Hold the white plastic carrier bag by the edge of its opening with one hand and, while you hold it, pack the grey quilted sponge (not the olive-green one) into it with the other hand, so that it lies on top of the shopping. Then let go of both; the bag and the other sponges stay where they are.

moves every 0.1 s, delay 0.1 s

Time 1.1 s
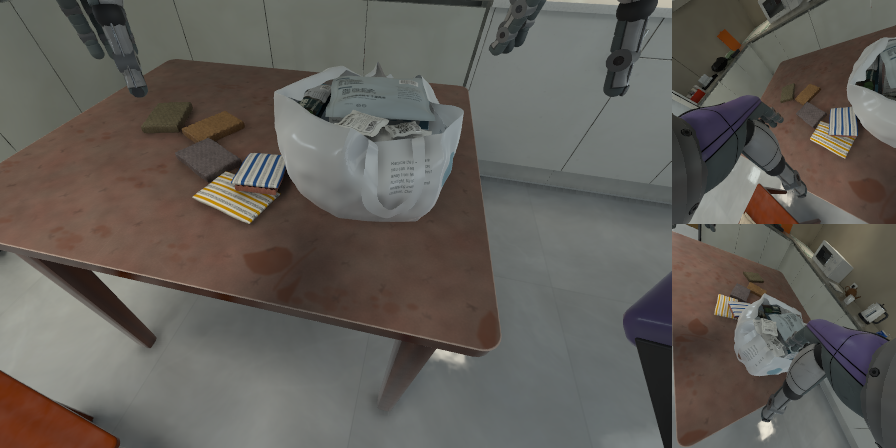C547 R552531327500600500449500586096t515488623i521606624m504606625r487607622e613493251 L446534332500600500551500414096t515512623i521394624m504394625r487393622e414512256 E470547

hold
R500502500e501505502 L500502500e500506502
R500508500e504515506 L500508500e501519506
R500514501e505524508 L500515501e501530509
R500520501e504528508 L500522501e501536510
R499525500e503529506 L500526501499500500500e500539509
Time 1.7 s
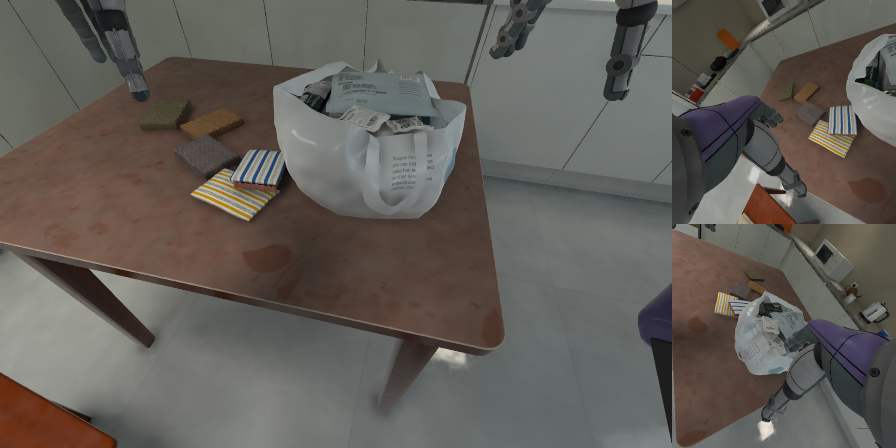C547 R552532327500600500449500586096t515488623i521606624m504606625r487607622e615497252 L447535332500600500551500414096t515512623i521394624m504394625r487393622e414518258 E470547

R499524500e502527505 L500524500e501536508
R500520501499500500500e500523504 L500520500e500530507
R500518501e499522503 L500518500e500527506
R500519500e499524502 L500520500e500529507
R500522500e500526501 L500522501e500531507
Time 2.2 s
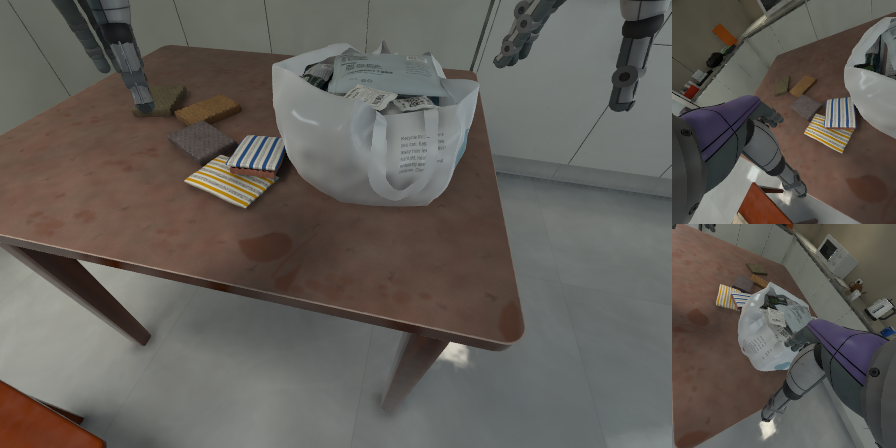C547 R553533325500600499449501586096t515488623i521606624m504606625r487607622e617499252 L448536330500600499551499414096t515512623i521394624m504394625r487393622e416523259 E470547

R500522500e500526501 L500522501e501531508
R500520500e499524501 L500520500e501530508
R500520500e499524501 L500520499e501529508
R500520500e499525500 L500519500e500527507
R500520499e499526500 L500520500e497523506
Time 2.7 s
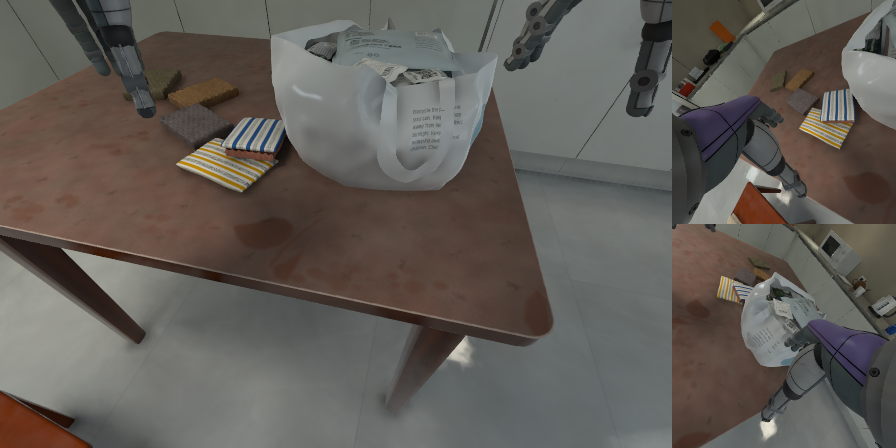C547 R555533322500600499449501586096t515488623i521606624m504606625r487607622e618500249 L449536327500600499551499414096t515512623i521394624m504394625r487393622e418527260 E470547

R500518499e499526500 L500518500e495518504
R501514499e498526501 L500513499e495514504
R501508499501500500500e498519501 L501507499501500500500
R501502499e500509500 L501501499
hold
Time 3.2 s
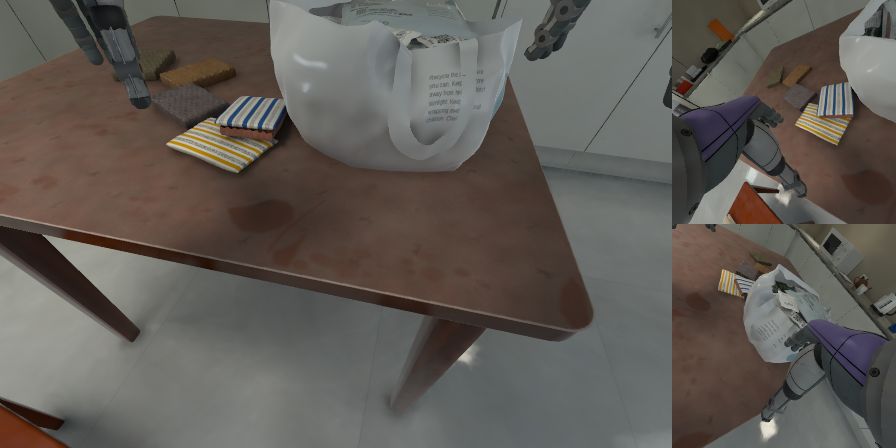C548 R557529318500600500449500586096t515488623i521606624m504606625r487607622e619503246 L451532323500600500551500414096t515512623i521394624m504394625r487393622e418526260 E470547

hold
hold
hold
E500493
E500471
E500442
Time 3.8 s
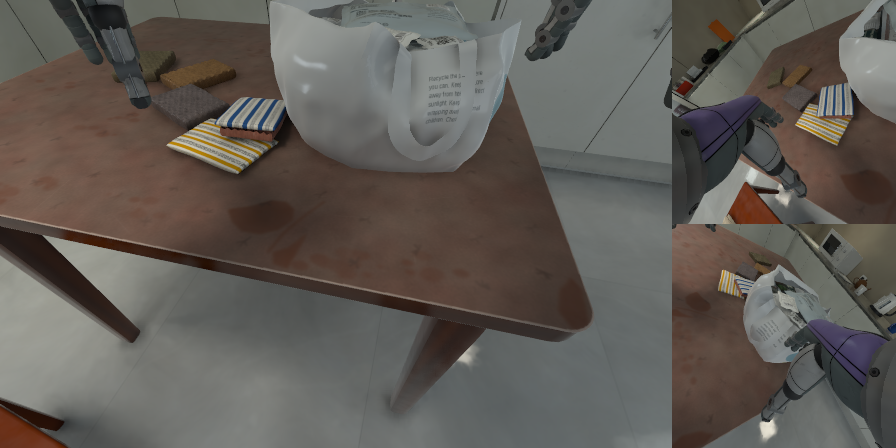C547 R557530318500600500449500586096t515488623i521606624m504606625r487607622e619503246 L451532323500600500551500414096t515512623i521394624m504394625r487393622e418526260 E470547

E500419
E500417
E500438
hold
hold
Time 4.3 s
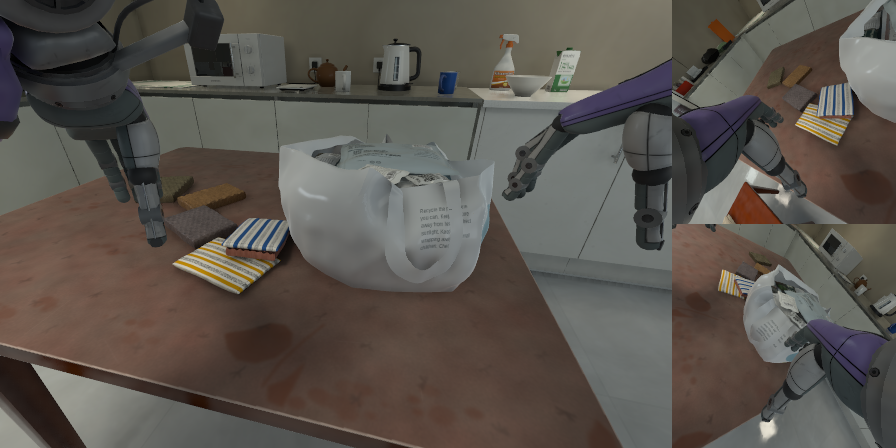C527 R557537317500600500449500586096t515488623i521606624m504606625r487607622e619511245 L451540322500600500551500414096t515512623i521394624m504394625r487393622e418534258 E470527

hold
hold
hold
hold
R500497506501498500500t500501500i500499500m500499500r500499500 L498503507500504503500e497493497
R500495513502496500500t500506501i500494501m500493500r500493500 L495505514500508506500e495489495
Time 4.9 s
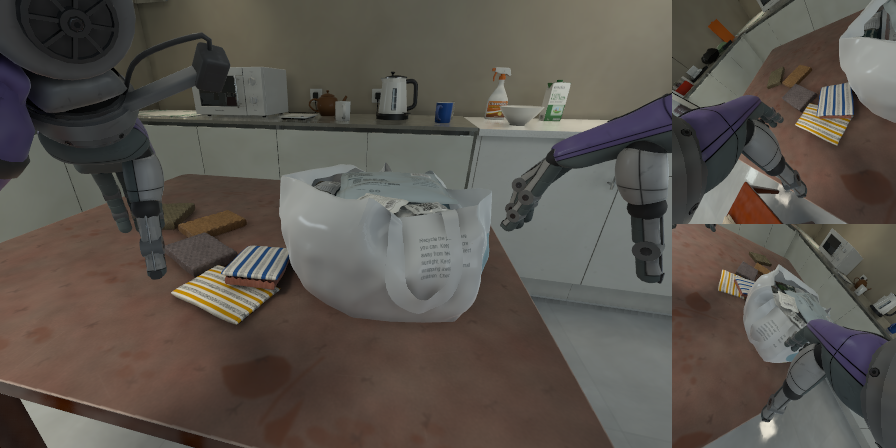C524 R557538317500600500449500586096t515488623i521606624m504606625r487607622e619512246 L451541322500600500550500414096t515512623i521394624m504394625r487393622e417534258 E470524

R501494518502495500500t500511501i500489501m500488500r500488500 L493507518500511507500e495489495
R501493519503495501500t500515501i500486501m500488500r500488500 L492509521501512508500e495490495
R501493520503494501500i500489500m500489500r500489500 L492509523501513509500e497490496
R501494521504494500500t500508501i500496500m500498500r500494500 L492509524501514510500e499491497
R501495522504494500500t500501500m500499500r500499500 L492511525501515510500e501496500
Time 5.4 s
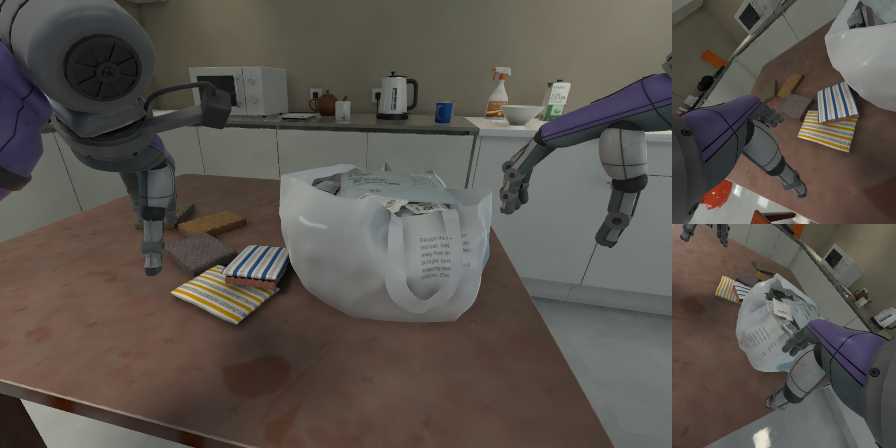C524 R557534326499600504441496581073t515503625i521590626m504592625r488592622e619514253 L447544332486599502533506406096t515512623i521394624m504394625r487393622e416529256 E470524

R501496521503494500500t500504500i500498500m500499500r500499500 L493511524502514509500
R501498520503494500500t500513499i500492500m500495500 L493512524501514509500
R501498519503494501500t500500499i500499500m500499500 L494511525501515510500
R501499517503495501500t500496500m500499500 L494512524501515510500
R501500515503495500500 L495511523502514510500
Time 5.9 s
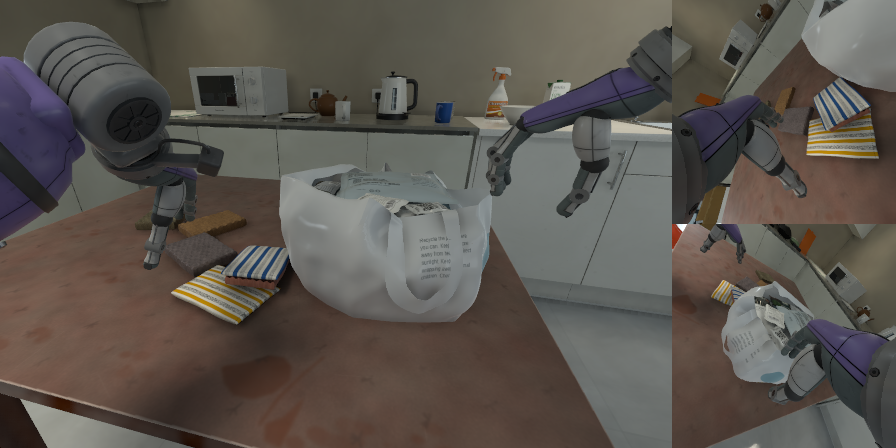C524 R557533337497599510432491573058t515513624i521585626m504589625r488589622e618517263 L443550345470595509504511401096t515512623i521394624m504394625r487393622e418529257 E470524

R501500514503496500500 L495512523502514510500
R501501513502496500500 L496512523501514509500
R501501512502497500500 L496512523501514509500
R501501511502497500500 L496512523501514510500
R500501509502497501500 L497513523501515510500
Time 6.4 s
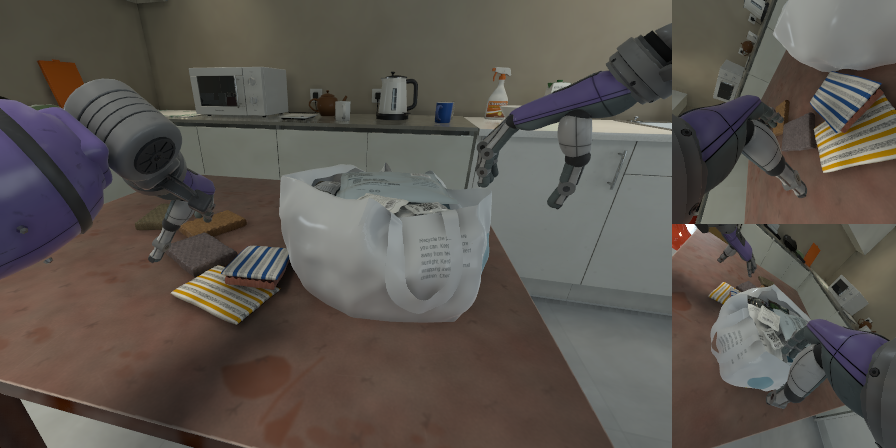C524 R558533345496599514427488567068t515505625i521588626m504589625r488589622e617520270 L440556358457588520476510403096t515512623i521394624m504394625r487393622e422533261 E470524

R500502507501498501500 L497513523501515510500
R500501504 L497512522502514509500
L498511520502513508500
L498511518501511508500
L499510516501510508500
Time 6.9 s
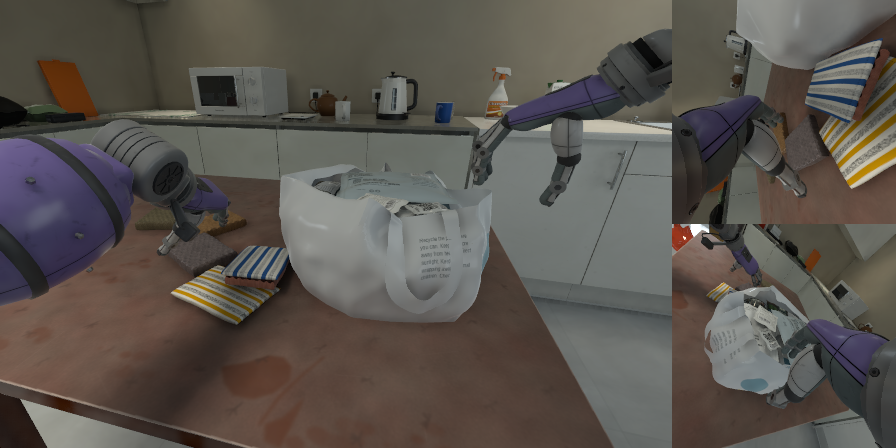C524 R558533348495599515425486565068t515505625i521588626m504589625r488589622e617522272 L438563372449578535448505415096t515512623i521394624m504394625r487393622e430537265 E470524

L499509514501509507500e513498507
L499507512500508505500e514495506
L499505511500507504500
L500505509501506504500
L500504505
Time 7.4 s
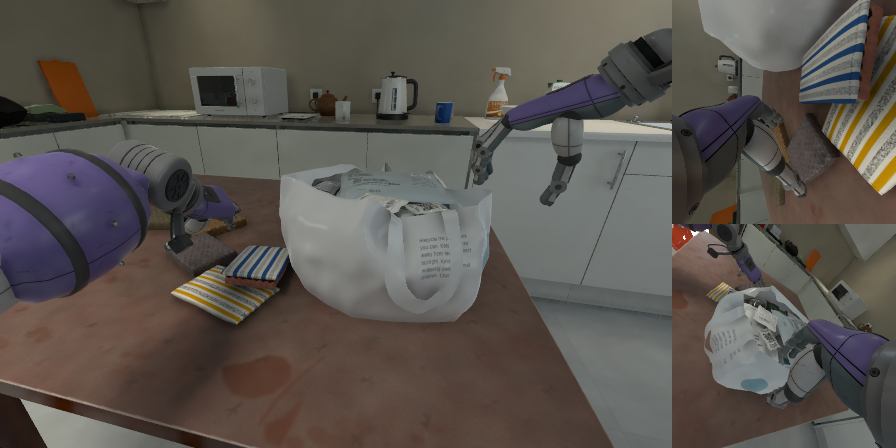C524 R558533348495599516425486565068t515505625i521588626m504589625r488589622e617522272 L437567379447573543436499423096t515512623i521394624m504394625r487393622e436537268 E470524

hold
hold
hold
R496505502t500504500i500496500m500495500r500495500 L496507502
R493511504 L493515505
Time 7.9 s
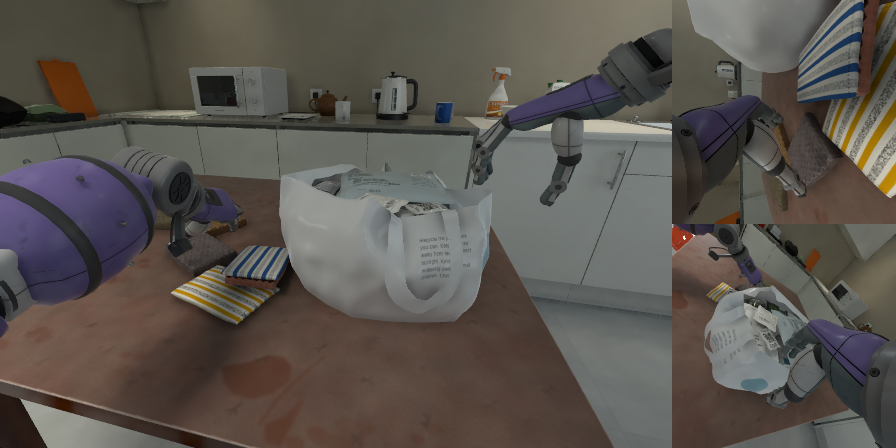C524 R558533348495599516425486565068t515506625i521588626m504589625r488589622e617522272 L437568380447572545434499425096t515512623i521394624m504394625r487393622e438537269 E470524

R493515505500499499500i500496500m500495500r500495500 L494519506499500499500
R495516504t500504500i500496500m500495500r500495500 L496519504
R497515502i500496500m500495500r500495500 L498517502
R498513501t500504500i500495500m500495500r500495500 L499515500
R499511501t500504500i500495500m500495500r500495500 L501512500
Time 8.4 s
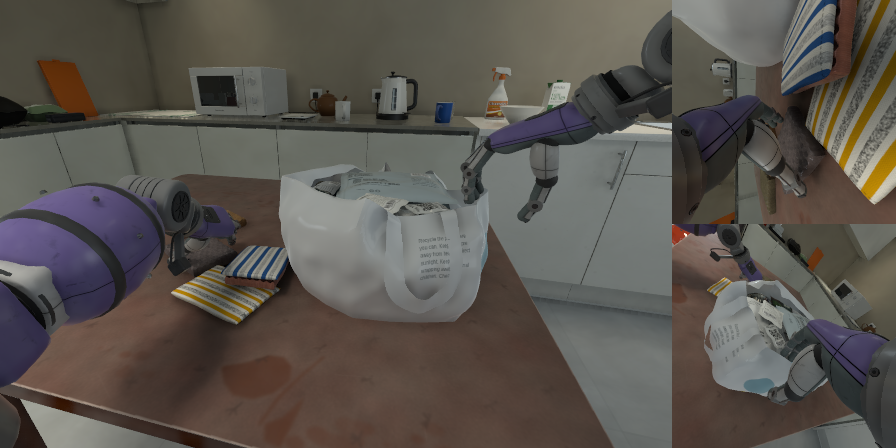C524 R555541350496599516424487564054t515511625i521581626m504580625r488580622e617523273 L434578382447572544434499425096t515512623i521394624m504394625r487393622e444541271 E470524

R499508501t500504500i500495500m500495500r500495500 L500508500
Rt500504500i500495500m500495500r500495500 L500505500
R500502500t500504500i500495500m500495500r500495500
Rt500504500i500494500m500495500r500495500
Rt500505500i500494500m500495500r500495500
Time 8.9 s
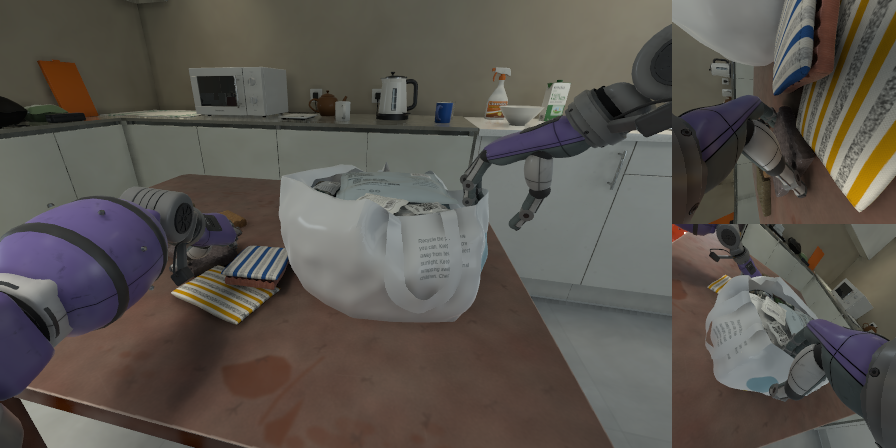C524 R555544350496599516425487564039t515518625i521572626m504572625r488572622e617523272 L434580382447572545434499425096t515512623i520394624m504394625r487393622e444543270 E470524

Rt500505500i500494500m500495500r500495500 Li501501500m500501500r500501500
Rt500505500i500494500m500495500r500495500 Lt500494501i501506501m500506500r500506500
Rt500505500i500494500m500495500r500495500 Lt500489501i501512501m500512500r500512500
Rt500505500i500494500m500495500r500495500 Lt500488501i501516501m500512500r500512500
R499500501t500506500i500494500m500495500r500495500 Lt500493500i501508501m500501500r500506500
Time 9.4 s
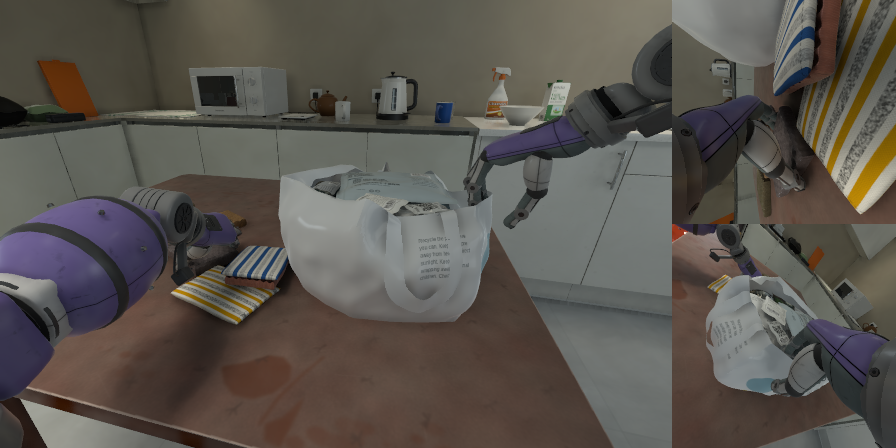C524 R555544350496599516425486564024t515524625i521564626m504565625r488565622e617523272 L435580383448572545434499425088t515504624i520400624m504402625r488402622e443543270 E470524

Rt500506500i500494500m500495500r500495500 Lt500492501i501506501m500502500r500505500
Rt500506500i500494500m500495500r500495500 Lt500484501i501510502m500505500r500505500
Rt500506500i500494500m500495500r500495500 Lt500480501i501513502m500507500
Rt500506500i500493500m500494500r500495500 Li501513501m500506500
Rt500506500i500493499m500494500r500494500 Lt501486499i501513500m500506500r500503500
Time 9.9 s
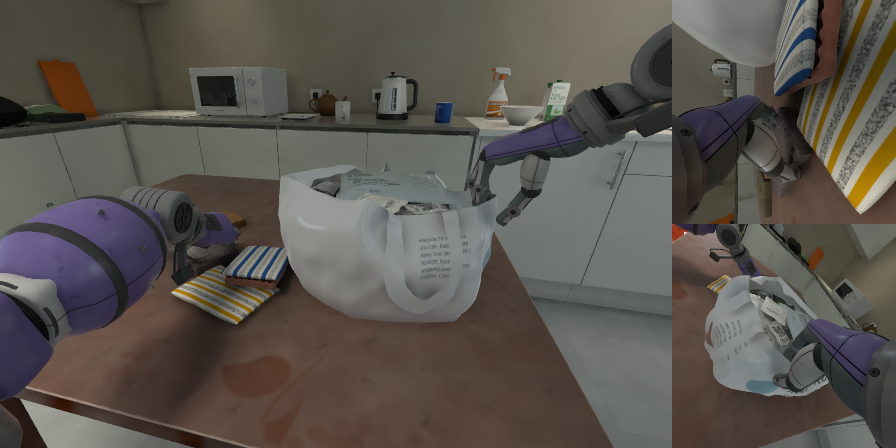C524 R555544351496599516424486564007t515533625i521555626m504557626r488557622e617523272 L435580383448572545434500425068t515490625i520407626m504407625r488411622e443543270 E470524

Rt499506499i500493498m500494499r500494500 Lt501489499i501512500m500506500r500503500
R500501501t499506500m500494500r500494500 Lt500491499i501511500m500506500r500505500
Rt500506500m500495500r500495500 Lt500495499i501510500m500506500r500507500
Rt500507499 Lt500498499i501509500r500506500
Ri500499500m500498499 Lt500499499i502507500r500505500
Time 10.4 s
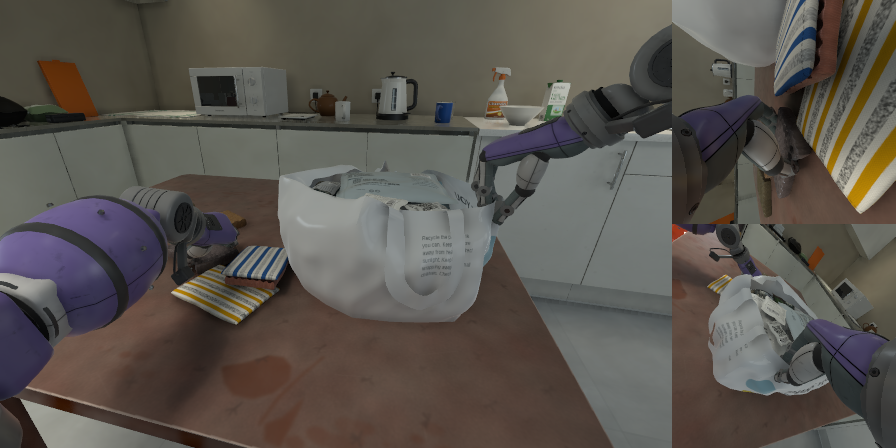C524 R555544351496599516425487564000t515538626i521550625m504549627r488548622e617523272 L435580383448572545434500425057t515486625i519413625m504413626r488419622e443543270 E470524

R499501501t501511496i499495498m500496497 Lt500499500
Rt502517494i499491497m500494497 Lt500499500i502505500
Rt502521492i498488496m501493497 L499499500t500499500
Rm501494497 L499492499i501504500m500502500
L500483499t500498500
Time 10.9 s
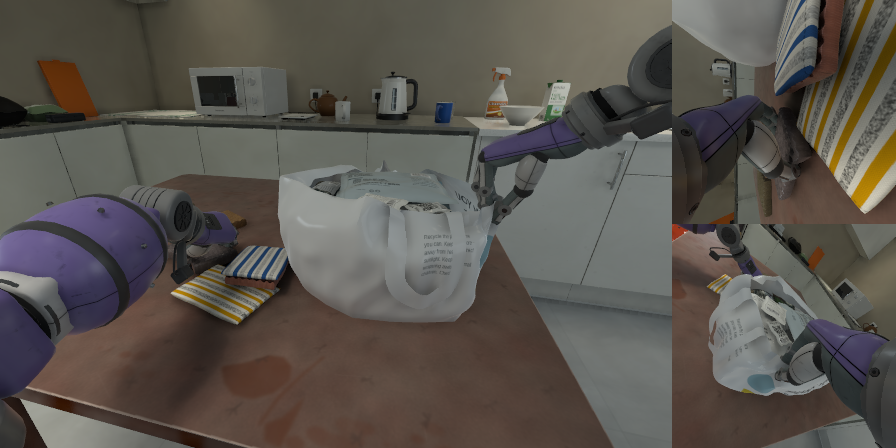C524 R554545351496599516424487564000t515540625i521550626m504548626r488547622e617523273 L435579383448572545434499425062t515491624i521414625m504414626r488421622e444543271 E470524

L500474500
L502466500
L502461498t500497500
R500500500 L504456496500502500500m500501500
L507452493501505500500e489475494
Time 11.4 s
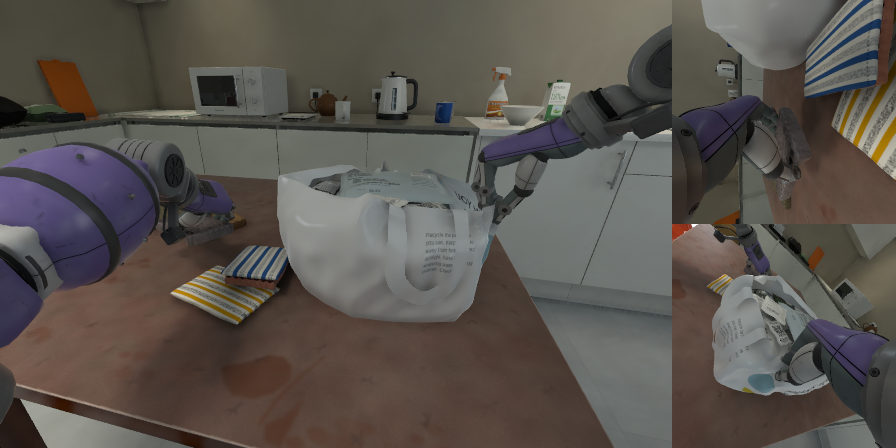C524 R554545351496599516424487564000t514540625i520550626m504547626r488547622e617523272 L435563382448572545434499425064t515493624i521415625m504414626r488421622e445535271 E470524

L511451491502508500500e482475491
L512452488502510500500e483475492
L517453487501511500500e490475491
L520455487501512499500e495478492
L527460487502513499500e497480493
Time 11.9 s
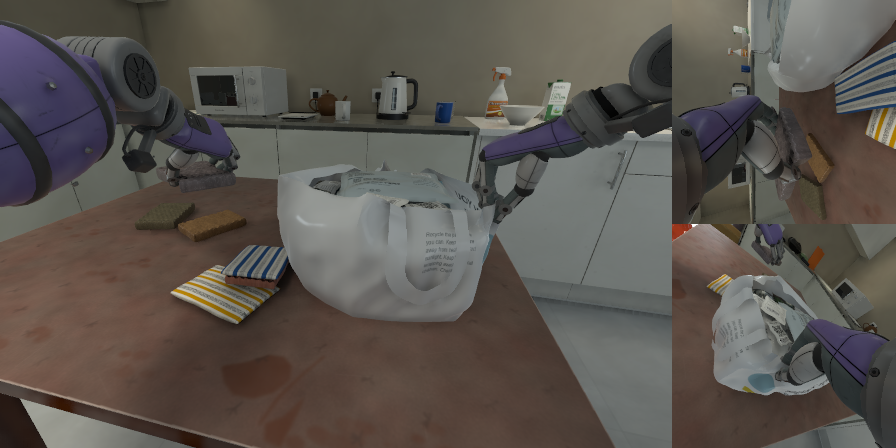C524 R555544351496599516424486564000t514540625i520550626m504547626r488547622e617523273 L443536377456571555422500437064t515493624i521415625m504414626r488421622e439522267 E470524

L534466488502514499500e500483493
L542476490502513500500e504487497
L547481491502512499500e506489498
L548489492501511499500e510492500
L550493493501511500500
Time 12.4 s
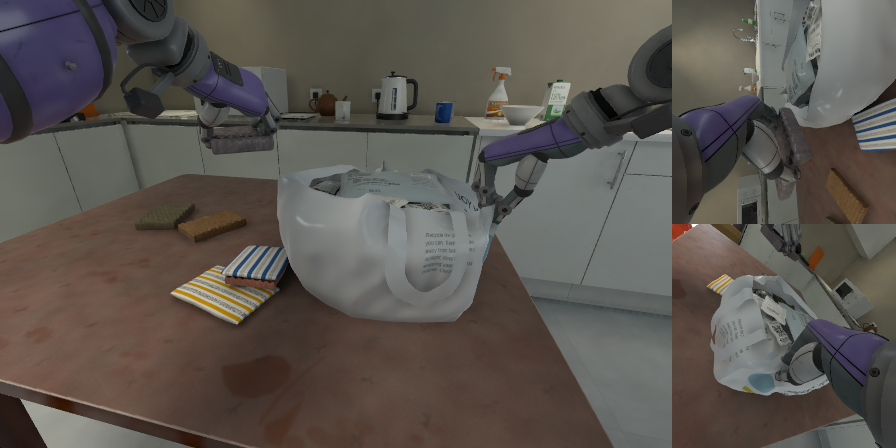C524 R554545351496599516424487564000t514540625i520550626m504547626r488547622e617523273 L467521371473569567409504459064t515493624i521415625m504414626r488421622e441512264 E470524

L550498495502510500500
L551500495502510499500
L549502495501510499500e518498503
L549502495501510499500e520496502
L545501496502509500500
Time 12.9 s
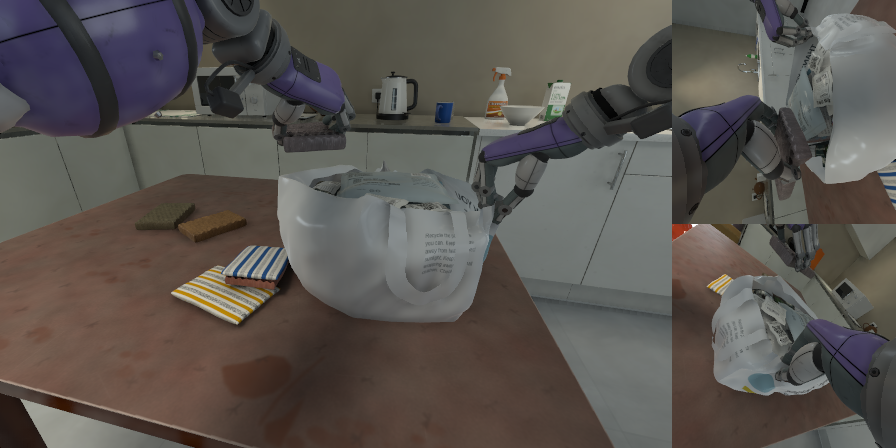C524 R555545351496599516425487564000t514540625i520550626m504547626r488547622e617523272 L492521369485567572403505476064t515493624i521415625m504414626r488421622e448512266 E470524

L540502496502508500500
L536502497501507499500
L531502497501507499500
L527501497501506500500
L523501498501505500500e518498500
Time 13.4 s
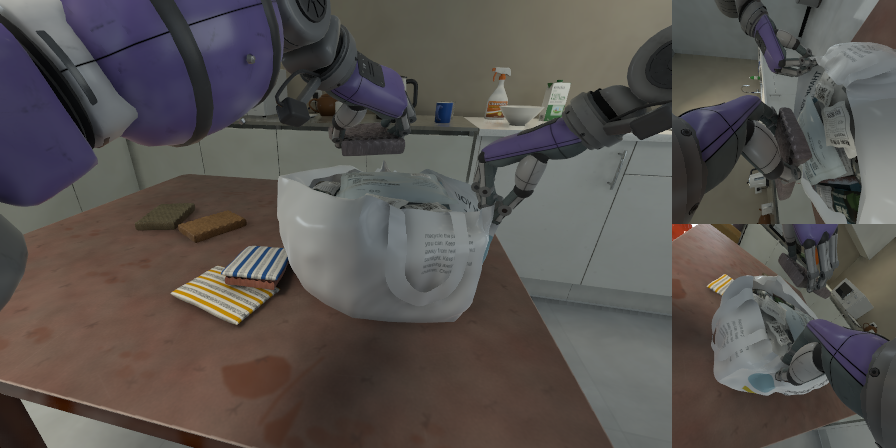C524 R554545351496599516424487564000t514540625i520550626m504547626r488547622e617523273 L513522367496566575401506490064t515493624i521415625m504414626r488421622e459513268 E470524

L516500499e513497499
Le505497499
hold
L499500500
hold
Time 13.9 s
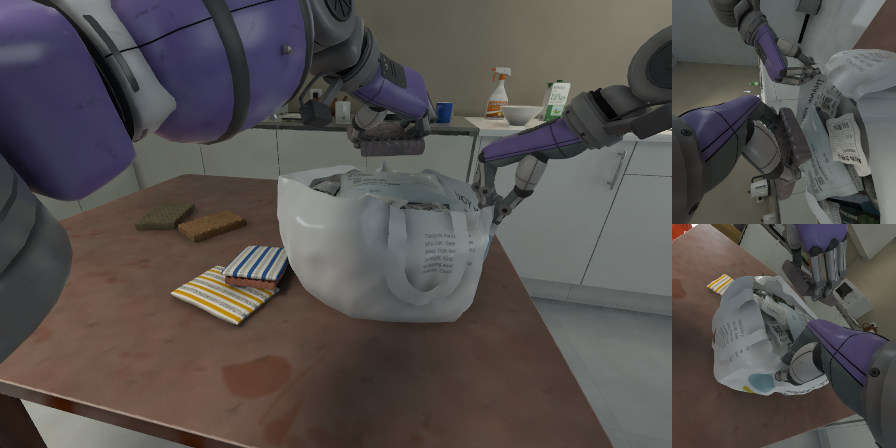C524 R554545351496599516424487564000t514540625i520550626m504547626r488547622e617523273 L518522366498565576400506493064t515493624i521415625m504414626r488421622e464512268 E470524

hold
R500498500 L500513501499501501500
R500496500 L501526502497501502500
R500496501 L501530503497500502500e497509502
R500496500 L502528501498500501500e495505503
L500524500499500501500e492507503
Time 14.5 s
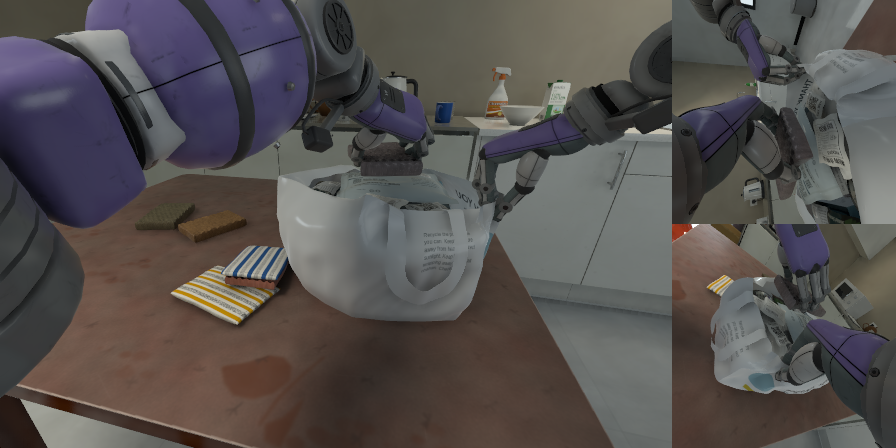C524 R555543351496599516424487564000t514540625i520550626m504547626r488547622e617523273 L518530367498567574400504493064t515493624i521415625m504414626r488421622e463515269 E470524

R500499500 L500519500
L500515500
L500511500
L500507500
hold
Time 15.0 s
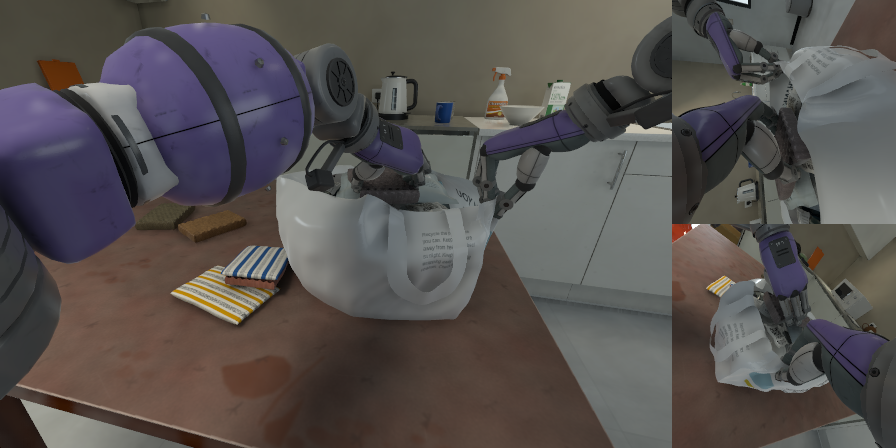C524 R555543351496599516424487564000t514540625i520550626m504547626r488547622e617523273 L519541367497568573400503493064t515493624i521415625m504414626r488421622e460519270 E470524

L500500500
hold
Li500502500
Lt500502501i500497501m500496500r500494501
Lt500512500i500491501m500487500r500483501
Lt500516499i500483499m500482500r500479500
Lt501514498m500485499r500479499
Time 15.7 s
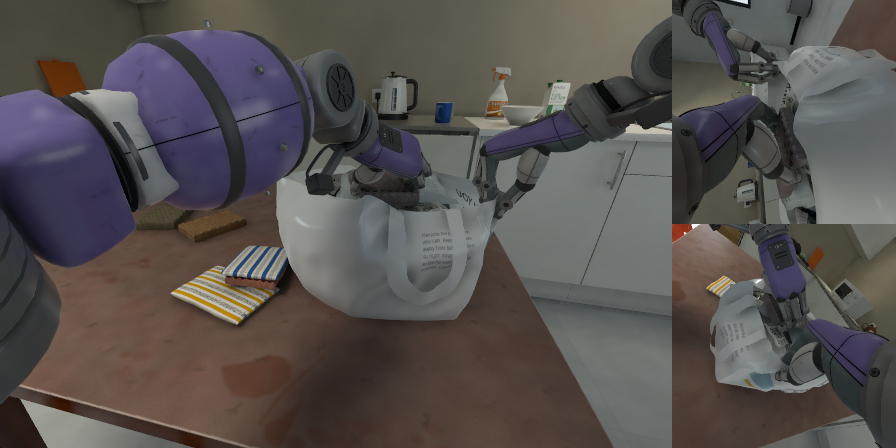C524 R555543351496599516424487564000t514540625i520550626m504547626r488547622e617523273 L519541367497568573400503493076t515499625i521409626m504408626r488414623e460519270 E470524

Lt501510497i500491498m500492499
Lt500503499i500496499
hold
Lt500499501
hold
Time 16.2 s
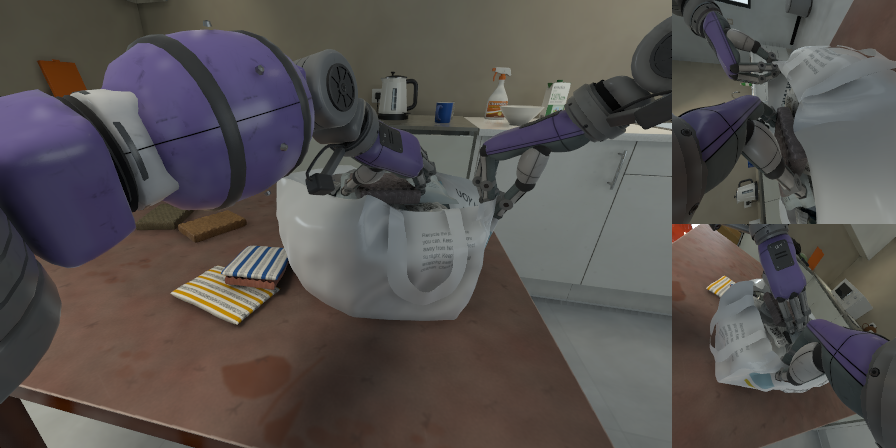C524 R555543351496599516424487564000t514540625i520550626m504547626r488547622e617523273 L519541367497568573400503493096t515513622i521394624m504394625r488393622e460519270 E470524

hold
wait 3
L500499500
L500492500
L500483499
L499476497
